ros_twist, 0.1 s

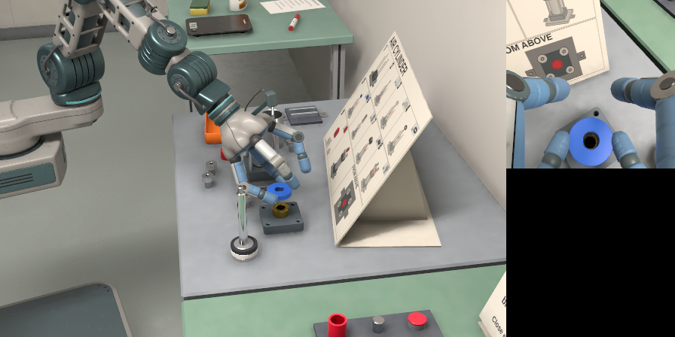R 531 -494 102, 49 -52 -70, -86 -12 -50, 64, tips 0 -40 157, 40 0 158, 0 43 158, -42 0 158. Base. Camera 98 -1490 767, 30 81 -51, 93 -37 -4

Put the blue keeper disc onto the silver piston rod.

twist: {linear: {x: -0.117, y: 0.016, z: 0.148}, angular: {x: 0.00, y: 0.00, z: 0.00}}
gripper: {position: 0.049}
thumb: {thumb_x: 0.000, thumb_y: 0.000, thumb_z: 0.000}
index: {index_x: 0.000, index_y: 0.000, index_z: 0.000}
middle: {middle_x: 0.000, middle_y: 0.000, middle_z: 0.000}
ring: {ring_x: 0.000, ring_y: 0.000, ring_z: 0.000}
cmd_vel: {linear: {x: 0.000, y: 0.000}, angular: {z: 0.00}}
